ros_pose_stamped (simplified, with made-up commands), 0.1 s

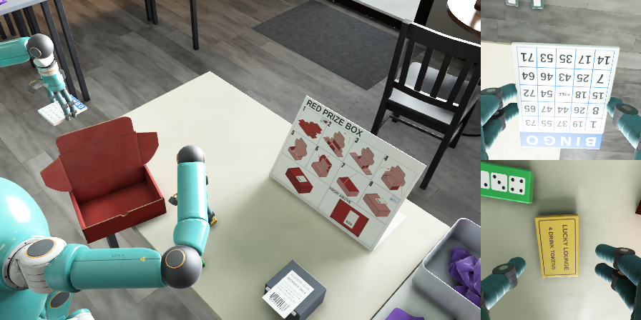R 518 -271 861, 2 -1 -100, 0 100 -1, 76, tips 0 -48 145, 12 45 146, -12 45 146. L 426 310 972, 0 1 -100, -3 100 1, 94, tips 0 58 146, 12 -53 147, -12 -52 147. Base. Camera 37 -922 1913, 50 49 -72, 71 -70 2
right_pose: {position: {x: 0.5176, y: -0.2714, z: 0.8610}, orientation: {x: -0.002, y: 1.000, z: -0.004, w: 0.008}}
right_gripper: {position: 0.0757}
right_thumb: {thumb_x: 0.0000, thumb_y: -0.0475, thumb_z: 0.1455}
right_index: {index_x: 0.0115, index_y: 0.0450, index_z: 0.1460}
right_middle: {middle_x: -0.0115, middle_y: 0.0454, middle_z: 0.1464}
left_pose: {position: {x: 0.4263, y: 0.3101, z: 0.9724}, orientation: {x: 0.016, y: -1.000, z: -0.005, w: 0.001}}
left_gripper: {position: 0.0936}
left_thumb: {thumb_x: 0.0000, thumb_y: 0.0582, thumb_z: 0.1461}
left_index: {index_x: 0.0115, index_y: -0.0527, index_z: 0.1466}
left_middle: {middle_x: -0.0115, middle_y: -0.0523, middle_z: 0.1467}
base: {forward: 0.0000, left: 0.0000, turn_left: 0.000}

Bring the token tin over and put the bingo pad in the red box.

right_pose: {position: {x: 0.5176, y: -0.2714, z: 0.8820}, orientation: {x: -0.007, y: 1.000, z: -0.004, w: 0.008}}
right_gripper: {position: 0.0515}
right_thumb: {thumb_x: 0.0000, thumb_y: -0.0354, thumb_z: 0.1455}
right_index: {index_x: 0.0115, index_y: 0.0320, index_z: 0.1470}
right_middle: {middle_x: -0.0115, middle_y: 0.0339, middle_z: 0.1463}
left_pose: {position: {x: 0.4263, y: 0.3101, z: 0.9727}, orientation: {x: 0.016, y: -1.000, z: -0.005, w: 0.001}}
left_gripper: {position: 0.0787}
left_thumb: {thumb_x: 0.0000, thumb_y: 0.0257, thumb_z: 0.1443}
left_index: {index_x: 0.0115, index_y: -0.0270, index_z: 0.1455}
left_middle: {middle_x: -0.0115, middle_y: -0.0255, middle_z: 0.1447}
base: {forward: 0.0000, left: 0.0002, turn_left: 0.000}
